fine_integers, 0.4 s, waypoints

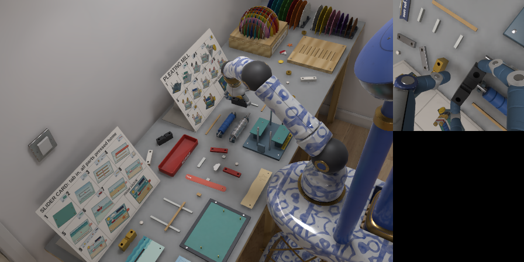R 548 -330 95, 2 -40 -92, -4 92 -40, 61, tips 0 -23 143, 43 17 146, -44 18 146. Base. Camera -65 815 1290, 42 -54 -73, -84 -53 -9
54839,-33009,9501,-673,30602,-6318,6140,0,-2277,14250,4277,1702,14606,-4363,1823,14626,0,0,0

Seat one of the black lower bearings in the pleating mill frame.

43699,-24620,15688,-493,30868,-5765,4687,0,-2242,14215,2299,1313,14264,-2350,1391,14295,6,21,-1
